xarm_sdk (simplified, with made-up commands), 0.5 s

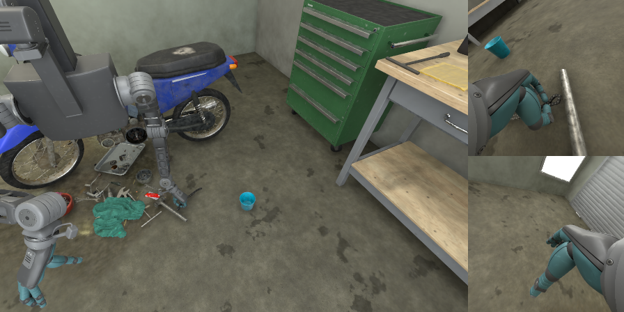R 633 -68 683, 0 10 -99, 67 -74 -7, 96, tips 15 -12 123, 21 106 124, 4 106 125, -13 107 122. L 72 264 29, 2 -17 -98, -59 -80 13, 2, tips 18 -32 107, 20 -53 108, 7 -45 63, -10 -43 56. Base. Camera 986 303 1370, -66 24 -72, 35 94 0
right.set_servo_cartesian([632.6, -67.9, 683.3, -175.8, -4.0, 42.2])
right.set_gripper_position(850)
right.move_thumb(15.0, -12.0, 123.1)
right.move_index(21.1, 105.7, 124.2)
right.move_middle(4.0, 106.3, 125.3)
right.move_ring(-12.5, 106.7, 121.6)
left.set_servo_cartesian([71.8, 263.8, 29.1, 172.6, -7.0, -35.7])
left.set_gripper_position(18)
left.move_thumb(17.8, -31.8, 106.8)
left.move_index(19.8, -52.9, 108.0)
left.move_middle(6.5, -44.8, 62.7)
left.move_ring(-10.0, -43.0, 55.6)
base.move(0.0, 0.0, 0.0)

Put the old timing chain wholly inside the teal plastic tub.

right.set_servo_cartesian([633.1, -68.4, 683.5, -175.9, -4.0, 42.2])
left.set_servo_cartesian([107.7, 223.9, 35.2, 172.6, -8.6, -35.7])
left.set_gripper_position(1)
left.move_thumb(17.5, -33.6, 105.1)
left.move_index(20.3, -48.1, 105.1)
left.move_middle(6.5, -44.8, 62.6)
left.move_ring(-10.0, -42.2, 56.3)
